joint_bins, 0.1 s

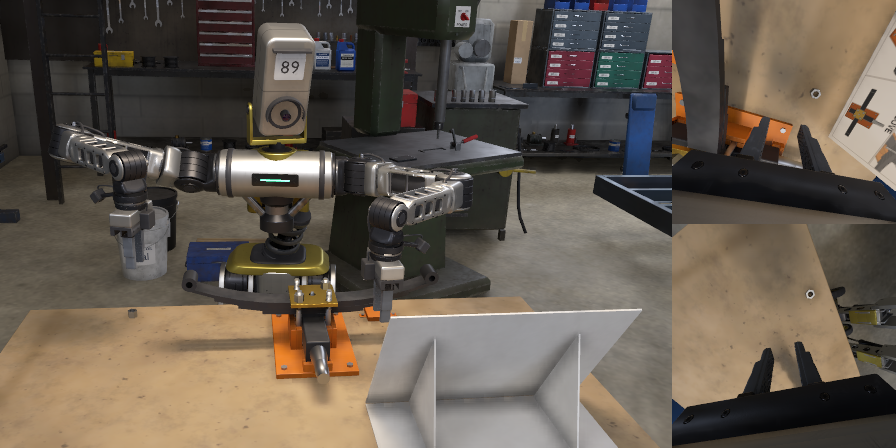R joints 131 63 -120 114 -71 90 145, 384 -285 182, 0 0 -100, -99 16 0, 30. L joints 98 45 -93 87 -84 93 -38, 499 241 129, -1 0 -100, 98 18 -1, 40. Torso joints 390. Base. Camera 1661 92 720, -94 4 -33, 3 100 3

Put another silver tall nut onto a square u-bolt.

128 128 128 128 128 128 128 70 127 124 119 112 130 119 144 93 127 128 128 128
